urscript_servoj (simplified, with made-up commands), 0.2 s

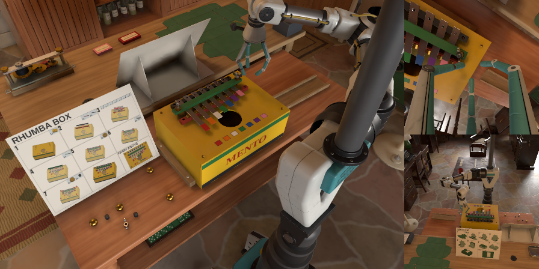R joints 93 64 -75 118 95 -102 150, 526 -317 973, 1 0 -100, -11 -99 0, 46, tips 0 -26 198, 27 16 199, -27 15 199. Torso joints 296. Base. Camera -114 494 1759, 49 -43 -76, -66 -75 0
servoj([1.6235, 1.1208, -1.3065, 2.0589, 1.6638, -1.7871, 2.6261])
rq_move(188)
set_thumb([0.000, -0.026, 0.198])
set_index([0.027, 0.016, 0.199])
set_middle([-0.027, 0.015, 0.199])
set_torso([0.296])
set_base([0.000, 0.000, 0.0000])

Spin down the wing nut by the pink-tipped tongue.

servoj([1.6206, 1.0767, -1.3087, 2.0626, 1.6633, -1.7856, 2.6545])
rq_move(184)
set_thumb([0.000, -0.030, 0.199])
set_middle([-0.027, 0.016, 0.199])
set_base([0.000, 0.000, 0.0002])
